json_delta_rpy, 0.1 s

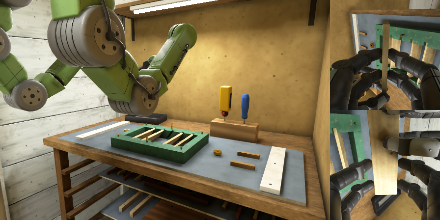R 439 36 227, -10 70 -71, -10 70 70, 35, tips 18 -25 146, 18 26 146, -18 26 146, -18 -25 147. L 371 40 233, 11 -70 -71, -11 70 -71, 3, tips 18 9 147, 18 -9 147, -18 -10 147, -18 9 146. Base. Camera -146 -565 310, 76 62 -20, 63 -77 -1

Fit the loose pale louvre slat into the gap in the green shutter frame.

{"right": {"position": {"x": 1.1, "y": -5.1, "z": 5.4}, "grip": 0.32, "thumb": {"thumb_x": 0.0, "thumb_y": -2.5, "thumb_z": 0.1}, "index": {"index_x": 0.0, "index_y": 2.6, "index_z": 0.0}, "middle": {"middle_x": 0.0, "middle_y": 2.6, "middle_z": 0.0}, "ring": {"ring_x": 0.0, "ring_y": -2.5, "ring_z": 0.0}}, "left": {"grip": 0.00}}
